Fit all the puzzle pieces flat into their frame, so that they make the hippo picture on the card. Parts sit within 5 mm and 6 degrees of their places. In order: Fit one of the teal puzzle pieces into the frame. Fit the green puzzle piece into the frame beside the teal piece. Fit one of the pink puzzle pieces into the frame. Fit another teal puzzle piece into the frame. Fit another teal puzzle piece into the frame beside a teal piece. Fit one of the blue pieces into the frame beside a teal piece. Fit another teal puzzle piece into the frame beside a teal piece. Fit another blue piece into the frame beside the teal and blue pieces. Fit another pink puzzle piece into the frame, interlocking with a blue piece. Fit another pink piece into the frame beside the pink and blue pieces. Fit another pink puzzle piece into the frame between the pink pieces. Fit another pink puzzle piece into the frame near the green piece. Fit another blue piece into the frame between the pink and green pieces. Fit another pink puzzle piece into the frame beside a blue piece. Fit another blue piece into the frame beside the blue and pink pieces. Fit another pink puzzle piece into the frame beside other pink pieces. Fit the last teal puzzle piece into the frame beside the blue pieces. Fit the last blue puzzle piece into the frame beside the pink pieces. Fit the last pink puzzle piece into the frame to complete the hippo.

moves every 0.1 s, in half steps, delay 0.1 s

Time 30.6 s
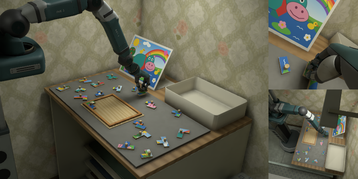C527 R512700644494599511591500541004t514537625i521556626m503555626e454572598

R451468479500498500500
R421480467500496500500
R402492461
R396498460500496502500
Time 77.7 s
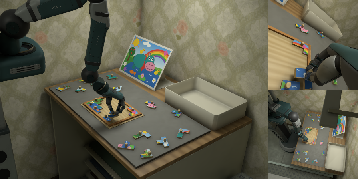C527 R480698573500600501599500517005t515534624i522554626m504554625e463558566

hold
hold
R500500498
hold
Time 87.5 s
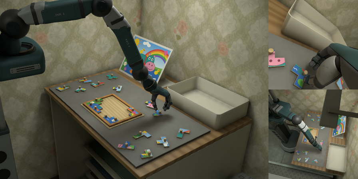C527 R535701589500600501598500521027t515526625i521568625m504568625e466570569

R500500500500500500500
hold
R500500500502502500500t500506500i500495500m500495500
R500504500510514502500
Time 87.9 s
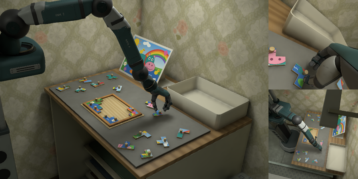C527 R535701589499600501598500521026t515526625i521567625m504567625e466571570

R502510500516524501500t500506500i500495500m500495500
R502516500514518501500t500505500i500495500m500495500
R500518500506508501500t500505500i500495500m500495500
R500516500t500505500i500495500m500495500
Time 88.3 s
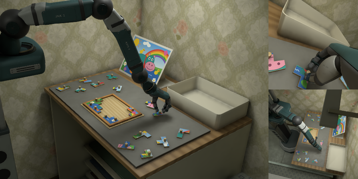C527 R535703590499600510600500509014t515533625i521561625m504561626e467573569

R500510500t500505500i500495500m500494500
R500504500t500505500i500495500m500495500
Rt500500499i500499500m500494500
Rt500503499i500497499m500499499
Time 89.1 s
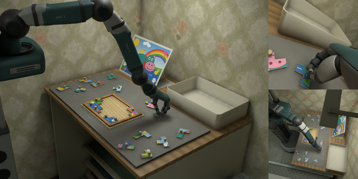C527 R535705590499600506599500515004t515537625i522557625m504555625e467575570

R496488511471458492500t500505499
R496494509473458492500
R497502503483476494500
R500508498
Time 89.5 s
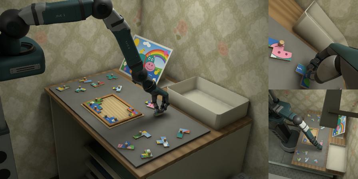C527 R535703591505599489592500540004t515537625i522557625m504555626e466573571

R501512496
R503510497
R503504497
R500500498502502500500
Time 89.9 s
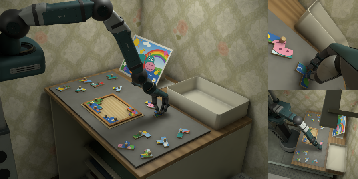C527 R535705590506599488591500540004t515537625i522557625m504555626e467575571

R500492498505508503500
R500482498509514504500
R500476498511518504500
R500476498511518504500
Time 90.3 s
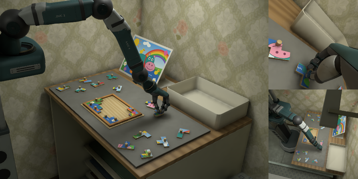C527 R535703590503600493594500533004t515537625i522557625m504555626e466574571

R500486498
R502496498502504500500t501506498m500498499
hold
R500500500
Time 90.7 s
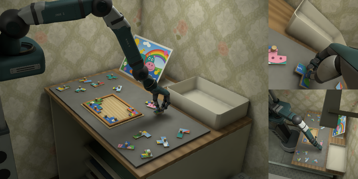C527 R535700590501600497596500527004t515537625i522557625m504555626e466571570

R496496501
R482480500
R461464500500498500500
R426470503
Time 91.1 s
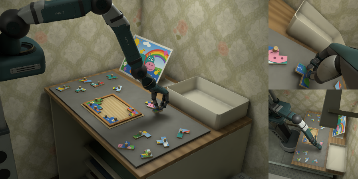C527 R533697590501600497596500527004t515537624i522557625m504555625e466568570

R395486502502496500500
R383498502502496500500
R381502503502496502500
R379502503502494502500
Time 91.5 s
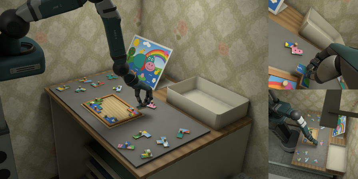C527 R510694590501600498595499530003t515537624i522557625m504555625e462557572

R381500503502492500500
R380502505502492502500
R381502503502492502500
R385506504502490502500
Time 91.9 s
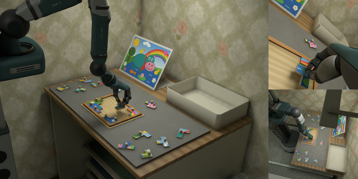C527 R480694591501600500593499536002t516538624i521556625m504555626e458554578

R397514505502490502500
R434528502
R475536503500496500500t499503499i499498500
R496524501500498500500
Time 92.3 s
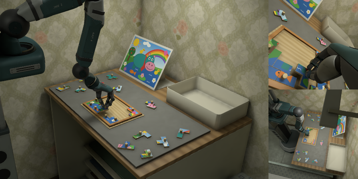C527 R466700591501600500591499541003t516538624i521556625m504555626e459561584

hold
R500500502
hold
hold
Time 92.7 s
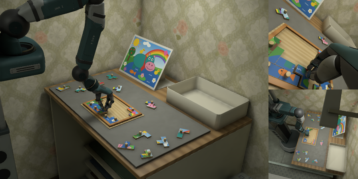C527 R466701591501600500591499541003t515538624i521556626m503555626e459562584

hold
R498498502499496496500
R495496503498492491500
R498502502
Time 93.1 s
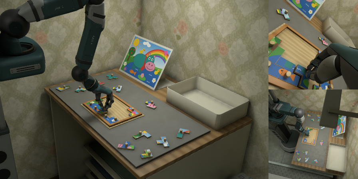C527 R465700592503600500590497543003t515538624i521556626m503555626e459562584

R500510500498498498500
R498512500
R496510499500500500500
R496506499
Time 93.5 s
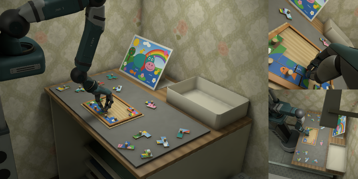C527 R465702592505600499589496544003t515538624i521556626m503555626e460565585

R498504500
hold
hold
R498500500500500498500t499503499i500499499
R498500500501500496500t500501500i500499500m500499500
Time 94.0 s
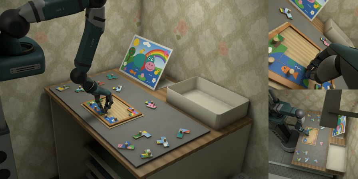C527 R465703592505600500590496544003t515538624i521556626m503555626e460566585

Rt500499500i500501500m500501500
Rt500496500i500503500m500503500
R500498500t500494500i500505500m500505500
R501492496500502500500t500489500i500513499m500511499
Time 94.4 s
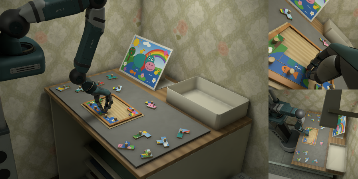C527 R465703592506600500589494545007t515536624i521558626m503558626e460567586

R508480481500508500500m501511499
R517474461500514500500i500507500m501507500
R531482431500524502500i500501500
R541492404500534502500
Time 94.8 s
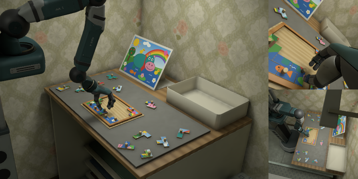C527 R466699587506600500592494539027t515527624i521569625m504568625e461563581

R548498391500538502500i500499500m500499500
R549500386500538502500
R547500385500538502500
R547500383499536504500
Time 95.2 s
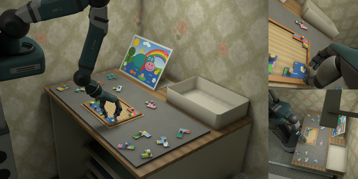C527 R476698566504600499599496514027t515526624i521568625m504568626e465560561

R547500383499534504500
R547498383500532502500
R547498385500530502500
R544502391502528502500
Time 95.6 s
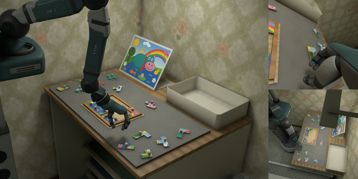C527 R487698539501600500599499485027t515526624i521568625m504568626e463558536

R532510415500520502500
R521518441500512500500
R509514469500506500500
R502504488
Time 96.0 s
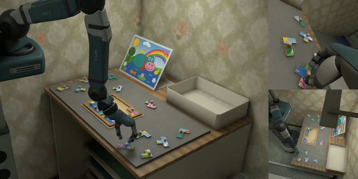C527 R494700524500600500596500472027t515526624i521568625m504568626e462559529

hold
hold
R500504498t500505500i500496500m500494500
R502510498
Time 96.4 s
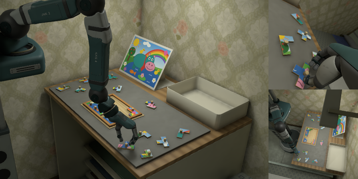C527 R494701522500600500596500471027t515526624i521568625m504568626e462560528

R502516500i500496500m500494500
R500518500t500504500i500496500m500494499
R500514500t500504500i500496500m500494499
R500510500t500504500i500496500m500495500
